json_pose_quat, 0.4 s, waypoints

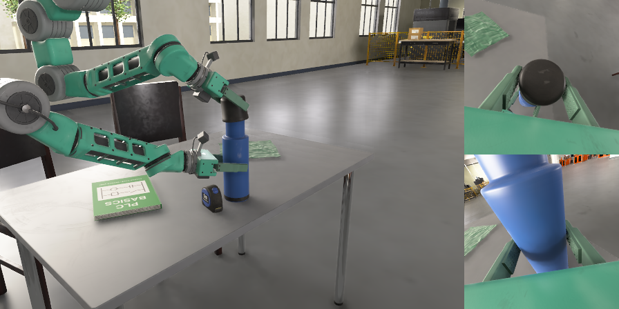R 374 368 839, 77 62 -17, 63 -78 0, 73. L 368 367 1010, 50 62 -60, 80 -59 6, 71. Base. Camera 692 -605 1202, -31 90 -31, 95 32 -2
{"right": {"position": [0.374, 0.368, 0.839], "rotation": [0.212, -0.722, -0.255, -0.608], "gripper": 0.073}, "left": {"position": [0.368, 0.367, 1.010], "rotation": [0.176, -0.793, -0.415, -0.409], "gripper": 0.071}, "base": [0.000, 0.000, 0.000]}

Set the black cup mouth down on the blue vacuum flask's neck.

{"right": {"rotation": [0.211, -0.722, -0.255, -0.607], "gripper": 0.060}, "left": {"position": [0.370, 0.369, 1.002], "rotation": [0.179, -0.806, -0.414, -0.383], "gripper": 0.059}}
